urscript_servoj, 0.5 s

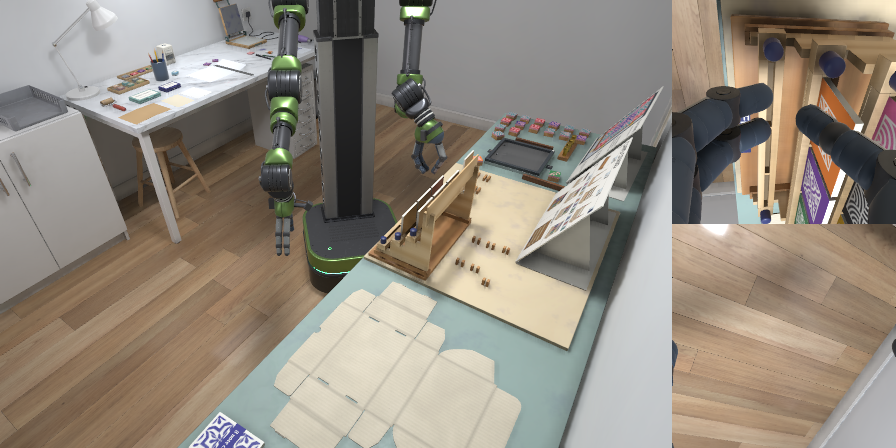R joints 10 54 21 2 -104 3, 692 -326 42, 19 -3 -98, 96 -22 19, 126, tips 0 -75 146, 12 74 147, -12 74 147. L joints -18 15 106 -40 -89 -127, 599 139 179, 18 5 -98, 71 68 17, 14, tips 0 16 145, 12 -15 147, -12 -15 147. Torso joints 603. Base. Camera 1759 -322 914, -78 11 -61, 16 99 -3
servoj([0.1766, 0.9345, 0.3717, 0.0335, -1.8102, 0.0461]) # right
rq_move(0) # right
set_thumb([0.000, -0.075, 0.146]) # right
set_index([0.012, 0.074, 0.147]) # right
set_middle([-0.012, 0.074, 0.147]) # right
servoj([-0.3202, 0.2668, 1.8501, -0.6966, -1.5496, -2.2229]) # left
rq_move(227) # left
set_thumb([0.000, 0.016, 0.145]) # left
set_index([0.012, -0.015, 0.147]) # left
set_middle([-0.012, -0.015, 0.147]) # left
set_torso([0.603])
set_base([0.000, 0.000, 0.0000])

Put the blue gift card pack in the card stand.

servoj([0.1763, 0.9358, 0.3684, 0.0333, -1.8083, 0.0465]) # right
servoj([-0.0294, 0.0738, 2.0392, -0.5047, -1.5305, -2.4584]) # left
set_thumb([0.000, 0.016, 0.146]) # left
set_middle([-0.012, -0.014, 0.147]) # left
set_base([0.000, 0.000, 0.0003])
